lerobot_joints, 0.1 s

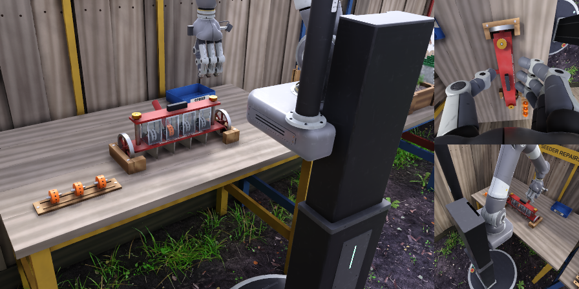R joints -21 21 -15 113 -7 55 173, 541 70 293, 0 0 -100, -100 9 0, 42, tips 0 -34 176, 30 31 178, 0 31 178, -30 31 178. Torso joints 898. Base. Camera -634 756 719, 74 -48 -47, -52 -85 4
{"j1.pos": -21.2, "j2.pos": 21.5, "j3.pos": -15.1, "j4.pos": 112.5, "j5.pos": -7.3, "j6.pos": 55.0, "j7.pos": 172.9, "grip.pos": 28, "thumb_x.pos": 0.0, "thumb_y.pos": -34.1, "thumb_z.pos": 175.6, "index_x.pos": 30.3, "index_y.pos": 31.4, "index_z.pos": 178.1, "middle_x.pos": 0.0, "middle_y.pos": 31.4, "middle_z.pos": 178.1, "ring_x.pos": -30.3, "ring_y.pos": 31.4, "ring_z.pos": 178.1, "t1.pos": 897.9, "forward.pos": 0.0, "left.pos": 0.0, "turn_left.pos": 0.0}

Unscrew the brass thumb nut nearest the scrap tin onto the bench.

{"j1.pos": -31.1, "j2.pos": 24.5, "j3.pos": -28.1, "j4.pos": 112.8, "j5.pos": 1.1, "j6.pos": 54.3, "j7.pos": 172.9, "grip.pos": 28, "thumb_x.pos": 0.0, "thumb_y.pos": -34.5, "thumb_z.pos": 175.7, "index_x.pos": 30.3, "index_y.pos": 31.8, "index_z.pos": 178.2, "middle_x.pos": 0.0, "middle_y.pos": 31.8, "middle_z.pos": 178.2, "ring_x.pos": -30.3, "ring_y.pos": 31.8, "ring_z.pos": 178.2, "t1.pos": 897.3, "forward.pos": 0.0, "left.pos": 0.0, "turn_left.pos": 0.0}
